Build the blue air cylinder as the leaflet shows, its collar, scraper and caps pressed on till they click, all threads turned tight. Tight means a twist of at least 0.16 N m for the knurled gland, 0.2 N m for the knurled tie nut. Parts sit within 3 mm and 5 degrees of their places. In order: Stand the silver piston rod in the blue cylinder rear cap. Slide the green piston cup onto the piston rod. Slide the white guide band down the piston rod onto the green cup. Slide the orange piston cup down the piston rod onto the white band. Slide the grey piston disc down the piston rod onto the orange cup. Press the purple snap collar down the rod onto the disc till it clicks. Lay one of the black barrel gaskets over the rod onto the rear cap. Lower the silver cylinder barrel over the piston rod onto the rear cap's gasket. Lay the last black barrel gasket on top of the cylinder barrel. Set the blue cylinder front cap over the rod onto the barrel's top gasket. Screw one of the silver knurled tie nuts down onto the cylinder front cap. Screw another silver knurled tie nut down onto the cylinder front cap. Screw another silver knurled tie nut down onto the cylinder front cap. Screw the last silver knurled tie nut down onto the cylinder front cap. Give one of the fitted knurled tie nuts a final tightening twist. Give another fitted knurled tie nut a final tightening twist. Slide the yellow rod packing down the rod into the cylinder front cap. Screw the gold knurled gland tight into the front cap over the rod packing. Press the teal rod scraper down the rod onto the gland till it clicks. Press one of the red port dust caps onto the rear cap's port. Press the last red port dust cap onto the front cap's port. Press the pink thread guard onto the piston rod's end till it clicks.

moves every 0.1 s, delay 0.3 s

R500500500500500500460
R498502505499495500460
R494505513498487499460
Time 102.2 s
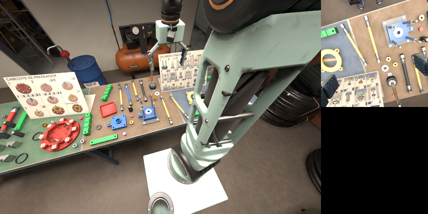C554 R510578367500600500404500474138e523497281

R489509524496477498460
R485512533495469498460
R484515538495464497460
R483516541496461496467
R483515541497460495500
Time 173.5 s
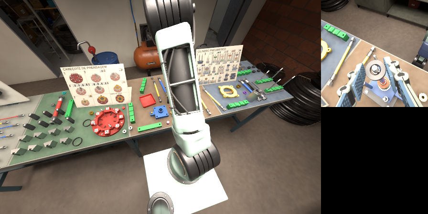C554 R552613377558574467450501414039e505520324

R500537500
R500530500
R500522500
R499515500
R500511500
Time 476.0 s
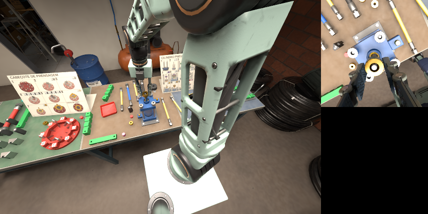C554 R480610354500600500600500499035e516499286

R500511499
R501508500
R500506500
hold
R501502500
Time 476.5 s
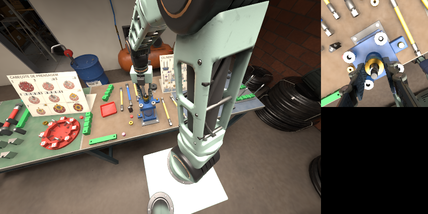C554 R480618354500600500600500499035e513500289

hold
hold
R501501500500524499500
R501501500500548499500
R501501500500558500500
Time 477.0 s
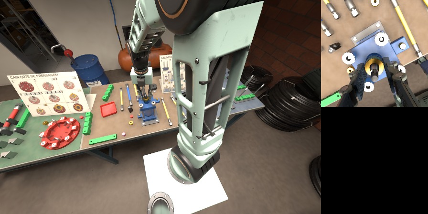C554 R479619354499600500600501499035e513500289

R501501500500556500500
R501501500500542499500
R501501500500527499500
R501501500500521500500
R501501500499519500500
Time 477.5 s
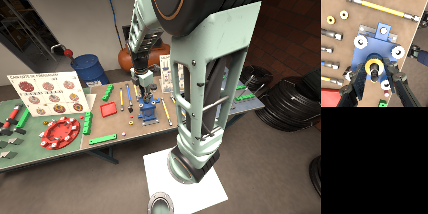C554 R479619354500600501561501421035e512500288

R501501500499519500500
R501501499500522500500
R501501500500535499500
R501501500499550499500
R501501500500556500500
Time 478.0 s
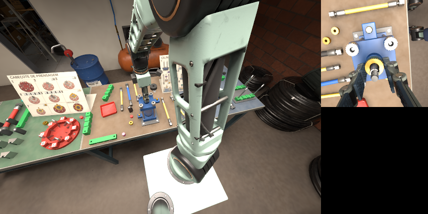C554 R479619354499600501527501404035e511500288

R501501500500558500500
R502501500499558500500
R502501500499556500500e492501498
R501501500499542500500
R501500500499528500500
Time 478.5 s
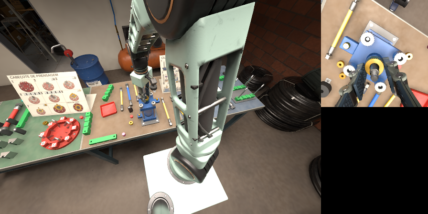C554 R479619354500600501433500426035e510500287

R501500499500521500500
R501500499500519500500
R501500500499519500500
R501500500499522500500
R501500499500535500500
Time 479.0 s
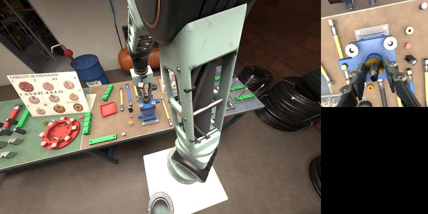C554 R479619354500600501404500474035e508501286

R502500499500549500500
R501500499500556500500
R501500499500556500500
R501500499500543500500
R501500500500528500500
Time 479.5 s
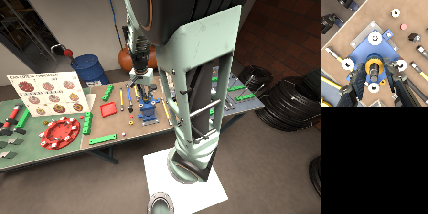C554 R479619354500600500410500544035e506501285

R501500500500521500500
R501500500500520500500
R501500500500519500500
R501500500500521500500e494501497
R501500500500535500500
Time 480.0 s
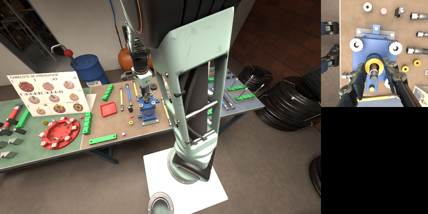C554 R479619354500600500449500586035e504501285

R501500500500549500500
R501500500500556500500
R501500500500555499500
R501500500500542499500
R501500500500527500500
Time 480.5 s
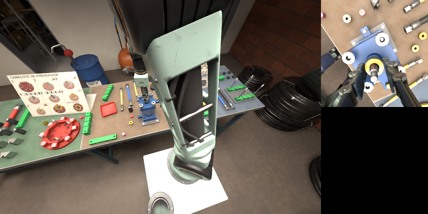C554 R479619354499600500520500598035e501502283

R501500500500521500500
R501500500500519500500
R501499500500519500500
R501499500500518499500
R501499500500511499500
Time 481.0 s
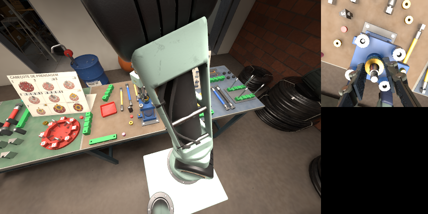C554 R479619354499600500569500572035e498503282

hold
hold
R502500500500475500510
R502500500500450500506
R502500500500441500500
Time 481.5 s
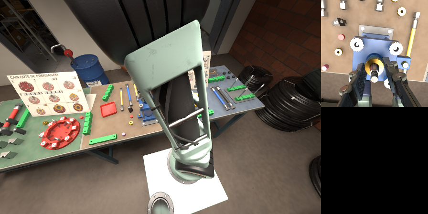C554 R479619354500600500581500559035e496503281

R501500500500439500500
R501500500500439500500
R499500501500440500500
R499500501500441500500e504500502
R500500500500440500500
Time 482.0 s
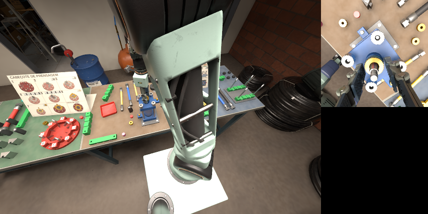C554 R480619354500600500492500600041e502501284

R500499500500441500500
R500499500500440500500
R499500500500441500500
R499501500500442500500
R500500500499441500500
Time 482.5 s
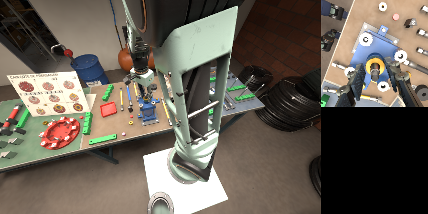C554 R480619354500600500407500537041e506501286

R500500500499442500500
R499500500500441500500
R500500500500441501500
R500500499500442500500
R500500499500442500500
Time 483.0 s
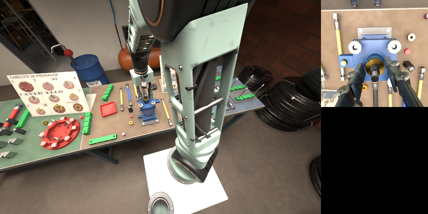C554 R479619354500600500425500434041e509501287

R500500499500441500500
R501500500500441500500e501500501
R500500500500441500500
R499500500500450500484
R500500500500490500500
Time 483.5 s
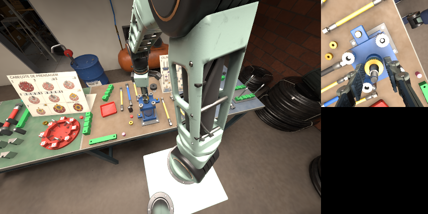C554 R480619354500600500525500403041e511500288

R500500500500534500500
R501500499500555500500
R501500499500559500500
R501500500499560500500
R501500500500560500500
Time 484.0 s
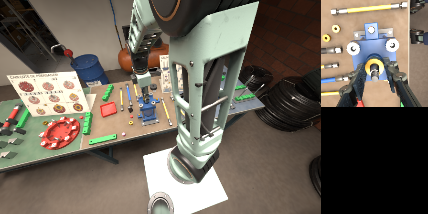C554 R479619354500600501521501402035e511500288

R501500500500560500500
R501500500499558500500e492501497
R501500500500559500500
R501500500500560500500
R501500500500559500500
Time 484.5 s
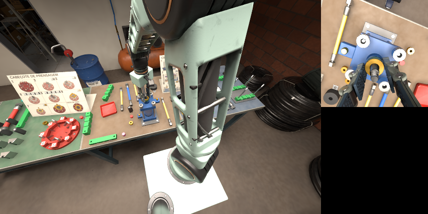C554 R479619354500600500422500437035e509500287

R501500500500560500500
R501500500500559500500
R502500500500558500500
R502500500500560500500
R502499500500560500500
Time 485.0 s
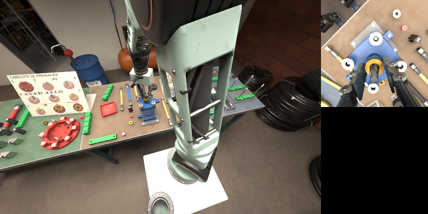C554 R479619354500600500409500541035e506501286

R502499500500560500500
R502499500500559500500e489502495
R502499500500558499500
R502499500500559499500
R502499500500559499500
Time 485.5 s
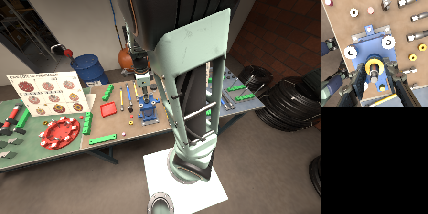C554 R479619354499600500496500600035e502501284

R502499500500556499500
R502499500500534499500
R502499500500513499500
hold
hold
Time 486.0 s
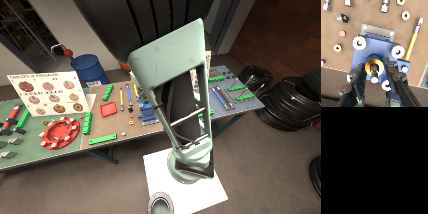C554 R479620354499600500580500561035e497503281

R500500500500500500500
hold
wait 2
R501499500500475500510
R502499500500450500506
R502499500500440500500
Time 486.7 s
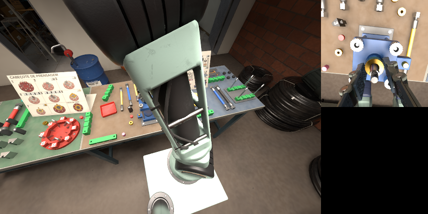C554 R479620354499600500581500558035e496503281

R501500500500440500500
R499500500500441500500
R499500500500440500500
R500500500500441500500
R500500500500441500500
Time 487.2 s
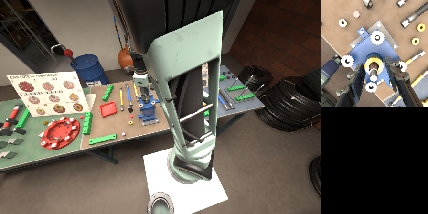C554 R480619354500600500492500600041e503501284

R500500500500442500500
R500500500500441500500
R499500500499441500500
R499500500499440500500
R500500500500440500500e502500501
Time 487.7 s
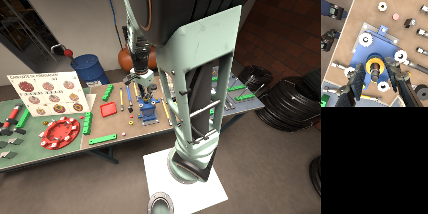C554 R480619354500600501408500539041e507501286

R500500500500441500500
R499500499500440500500
R500500500500441500500
R500500500500442500500
R500500500499440500500
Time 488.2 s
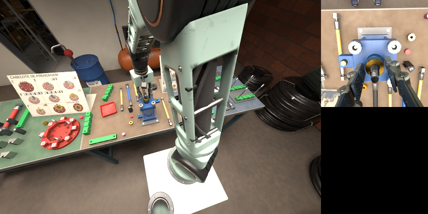C554 R479619354500600500425500434041e509500287

R500500500499441500500
R500500500500442500500
R500500500500441501500
R500500499500449501484
R500500500500490500500
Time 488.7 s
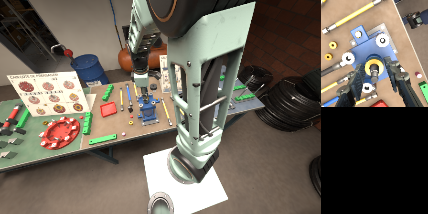C554 R479619354500600500525500403041e511500288

R500500500500534499500
R501500499500555499500
R501500499500559500500e493500496
R501500500500560500500
R501500500500558500500
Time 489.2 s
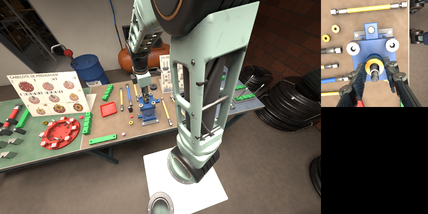C554 R479619354500600500521500402035e512500288

R501500500500558500500
R501500500500560500500
R501500500500559500500
R501500500500560500500
R501500500500560500500
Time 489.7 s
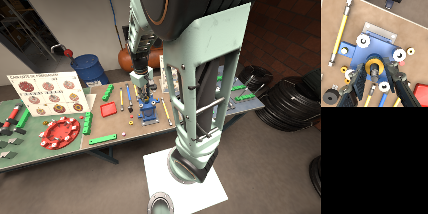C554 R479619354500600500422500437035e509501287

R501500500500556500500
R501499500500542500500
R501499500500528500500
R501499500500521500500
R501499500500519500500
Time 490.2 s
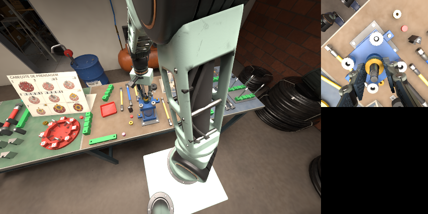C554 R479619354500600500405500532035e507501286

R502499500500520500500
R502499500500522500500
R502499500500535500500e493501497
R502499500500551500500
R502499500500559499500
